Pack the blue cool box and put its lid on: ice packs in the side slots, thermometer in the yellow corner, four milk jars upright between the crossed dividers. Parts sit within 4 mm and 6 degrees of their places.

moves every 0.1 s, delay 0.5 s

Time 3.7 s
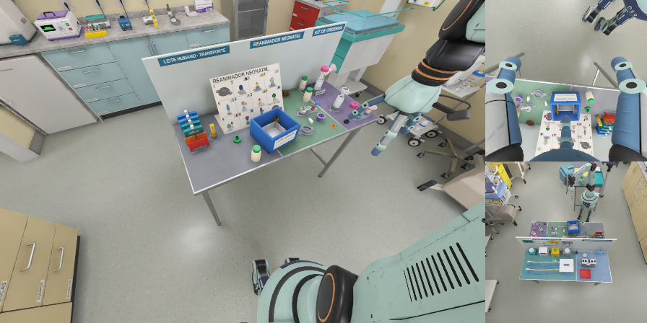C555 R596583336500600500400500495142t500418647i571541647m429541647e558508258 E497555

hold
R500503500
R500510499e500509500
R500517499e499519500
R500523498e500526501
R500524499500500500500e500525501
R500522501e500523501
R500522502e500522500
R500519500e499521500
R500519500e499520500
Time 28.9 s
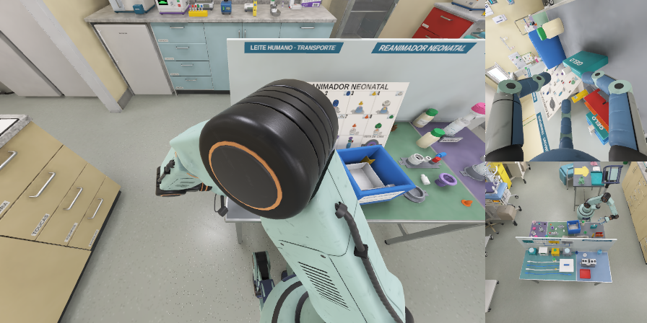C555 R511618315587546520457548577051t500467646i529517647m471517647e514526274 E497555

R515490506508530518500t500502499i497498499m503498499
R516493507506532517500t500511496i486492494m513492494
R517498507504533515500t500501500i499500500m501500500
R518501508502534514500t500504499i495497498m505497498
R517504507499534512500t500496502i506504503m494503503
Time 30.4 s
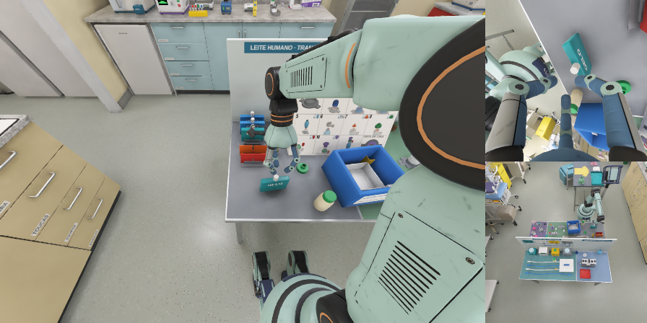C555 R530613323506592460579520558033t500475646i521512647m479512647e547515274 E497555

R498513501500498500500
R497524501500497500500
R497528501
R498524501
R500515500
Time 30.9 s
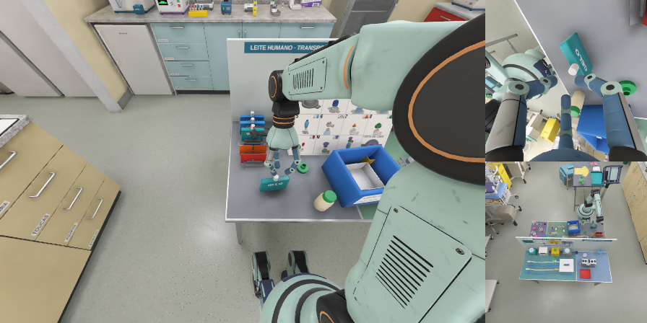C555 R531614323505591460580520556033t500475646i521512647m479512647e547516274 E497555

hold
hold
Rt500506500i495497500m505497500
Rt500503499i498499499m502499499
Rt500507497i491495496m509495496
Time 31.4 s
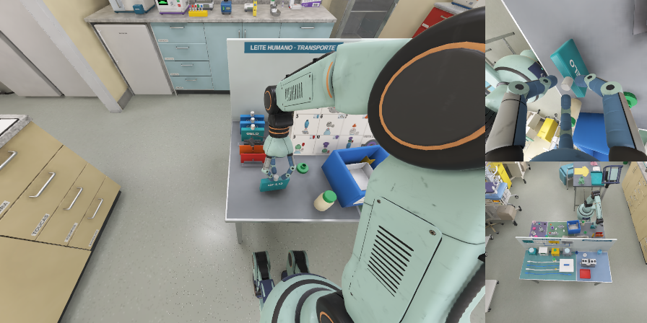C555 R530626323507591459579520558033t500475646i521512647m479512647e545519280 E497555

Rt500504500i496498500m504498500
Rt500502501i498499501m502499501
Rt500501502i499500502m497502502
Rt500497501i497498501
Rt500504499i495497498m506497498
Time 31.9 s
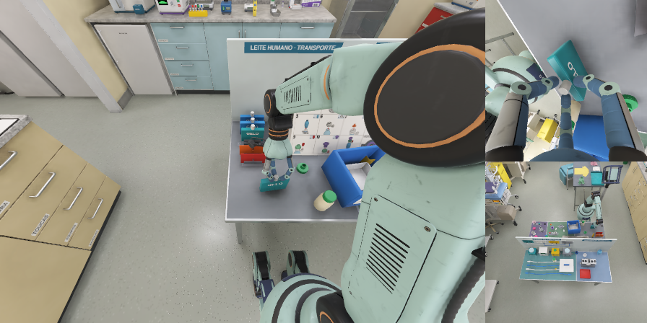C555 R530626323506591460579520558026t500479646i518510646m482510646e545519280 E497555

Rt500511495i487492493m515491493
Rt500517491i481489487m522487487
Rt500513493i484491489m517490490
hold
Rt500513494i486492491m516489490
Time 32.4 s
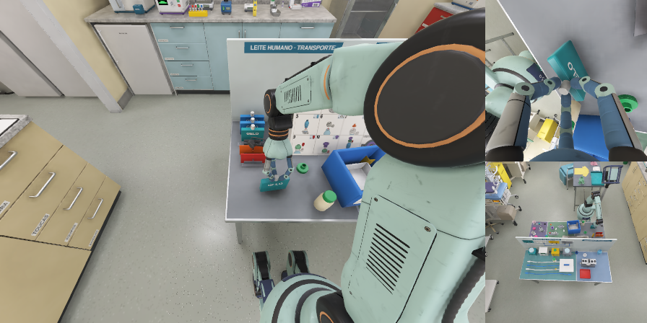C555 R530626323506591460579520558018t500482647i513507646m484509646e545519280 E497555

hold
Rt500514493m517489489
R500498500i485491490m518488489
R500488500t500515492m518488488
R500475500
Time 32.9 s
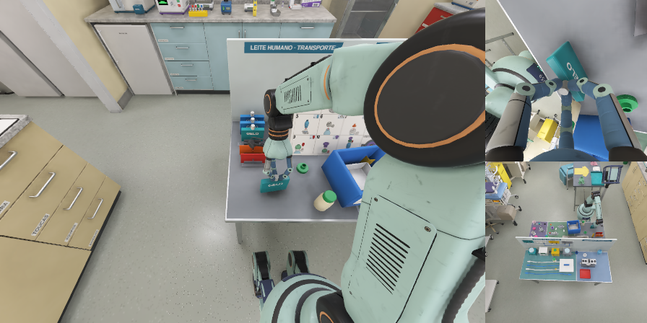C555 R530627323506591460579520558012t500485646i510506644m488508645e545519280 E497555

R502461500501502500500
R506452499502506500500
R514447499504513499500
R523447499506520499500
R531452499507525500500
R537460499507528500500
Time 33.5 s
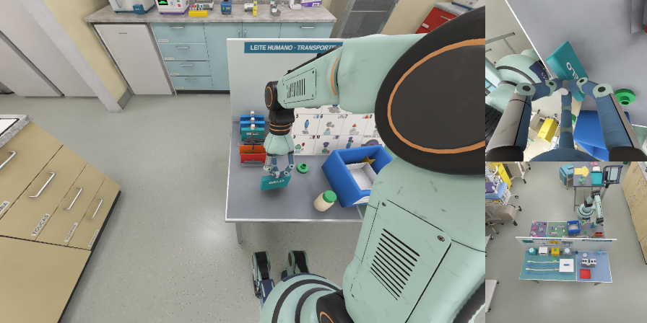C555 R530617323506592460579520557012t500485646i510505644m488508645e547516275 E497555

R546475499506531500500
R555488499505533502500
R559496500505534503500i484492490m517487488
R561499500504535504500
R560500499502535506500
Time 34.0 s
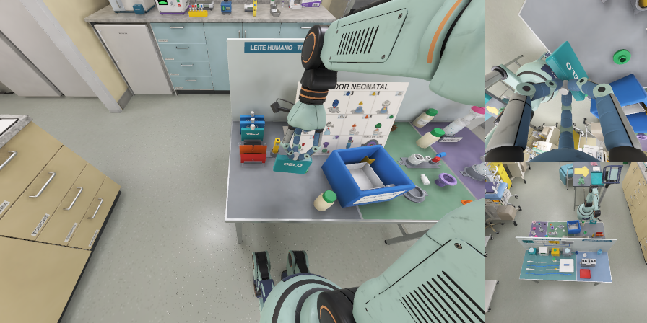C555 R543591324493596472596515525011t500485645i510505644m488508645e553509257 E497555

R560500500500535507500
R558502500499533508500
R552505500499529508500
R539510500498522507500
R524512500498515505500
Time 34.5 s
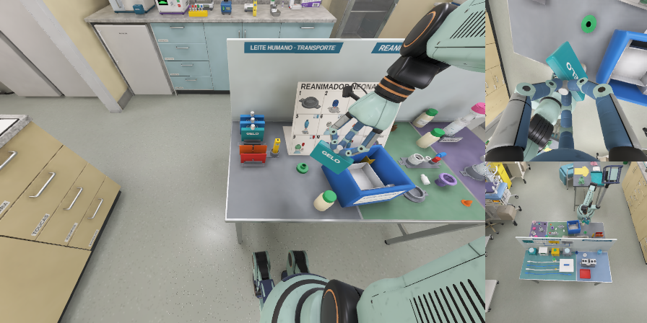C555 R574587324472595491590523463011t500485645i510506644m488508645e555508253 E497555

R511508500
R503503500500502500500i485492490m517486487
R499500500
hold
hold
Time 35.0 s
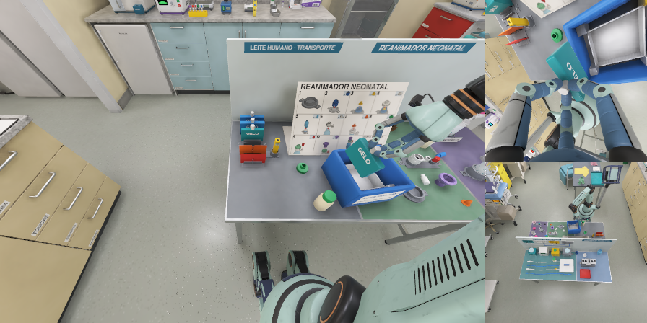C555 R598591325457590505558532425011t500485645i510506644m488508645e565511261 E497555

hold
R501512502500501501500
R501524503500501502500
R499531503
R496530502
R496523500
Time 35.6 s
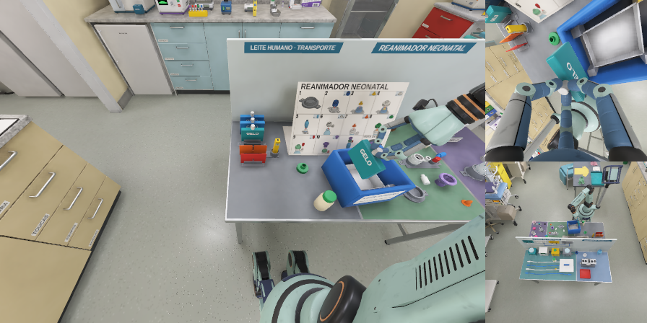C555 R599591325457590506557532424011t500485646i510506644m488507645e566511262 E497555

R498516499
R500510498
R500507496
R501504494i486492491m517486487
R501502494
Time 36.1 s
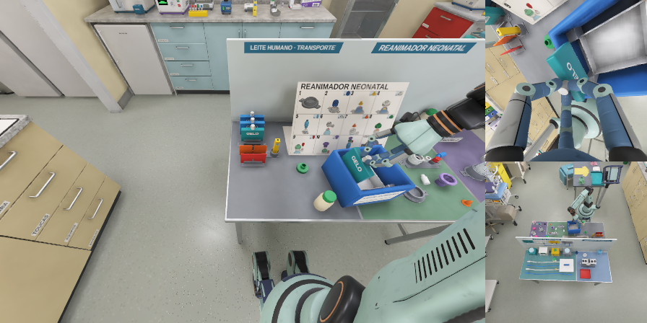C555 R598605326456589506556533424012t500485646i510506644m488507645e569513266 E497555

R501503496499500501500
R500505498
R500507500499500500500
R499508502498500499500
R499510506495500499500
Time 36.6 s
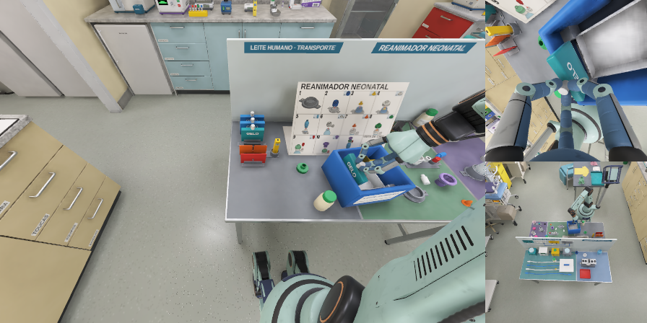C555 R598609324456590506556533424012t500485646i510506644m488507645e570513266 E497555

R499513509492500500500
R499516509492500502500
R500519506494500503500
R500518503496500503500
R500514501499500503500
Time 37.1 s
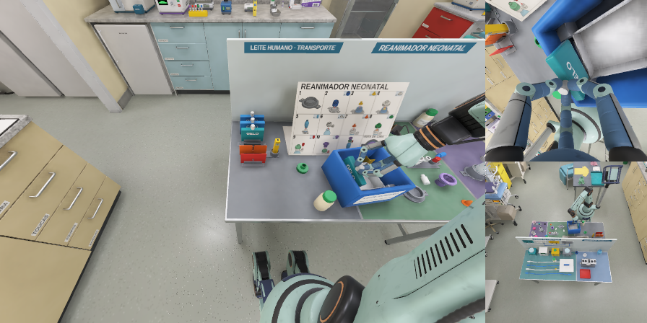C555 R598612324456590505556531423012t500485646i510505644m488507645e571514267 E497555

R500508500500500502500
hold
Rt500516491i487493492m518486487
hold
Rt500513494i490494495m514489491
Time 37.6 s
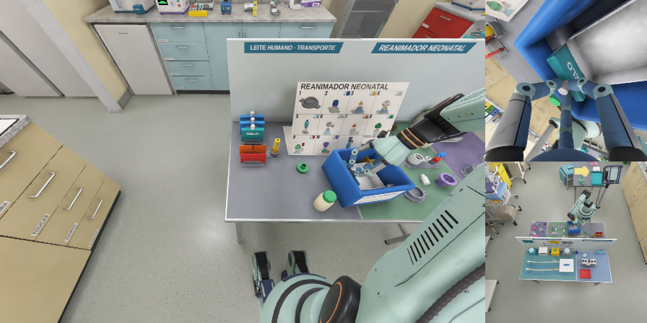C555 R598621327454588494555523420012t500485646i510506644m487507645e577519276 E497555

R500500500t500504498i496498498m505496497
R501500500t500499500i501500500m499500500
R502500500t500498500i502501500m498501500
R502499500i501501500
R502496501
R503493501
R503490500
R502486500t500495500i506503501m496502500
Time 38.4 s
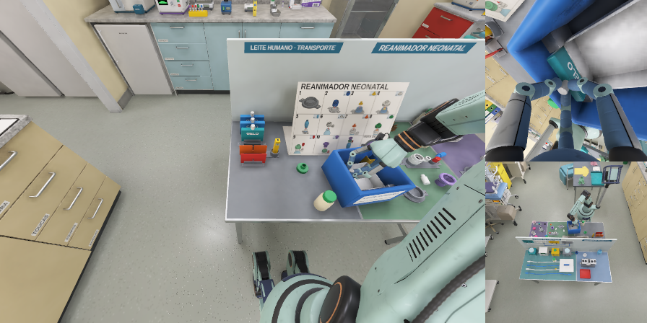C555 R598623327452588494555524420015t500482646i511506645m486508646e578521277 E497555

R499479501i508505501m495503500
R495474504502497499500i508504501
R485476509508489498500t500498500i505503501m497502501
R475482515514481496500
R465490522518475495500
